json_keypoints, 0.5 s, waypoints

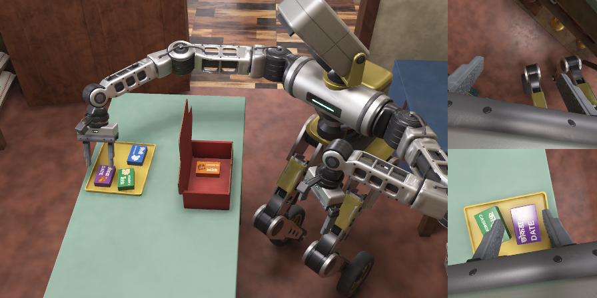R 603 -442 86, 33 27 -90, 63 -77 0, 58. L 342 160 131, 16 -7 -99, -42 -91 0, 110. Base. Camera 1086 559 1190, -50 -49 -71, -69 72 -1
{"right": {"points": [563.7, -474.6, 194.8, 578.7, -412.1, 86.1, 628.1, -472.6, 86.3]}, "left": {"points": [323.6, 168.0, 249.0, 315.1, 100.7, 130.6, 369.6, 218.7, 130.9]}, "base": [0.0, 0.0, 0.000]}

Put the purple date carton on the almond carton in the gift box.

{"right": {"points": [563.1, -472.9, 129.6, 578.8, -410.7, 21.0, 627.4, -471.9, 21.1]}}
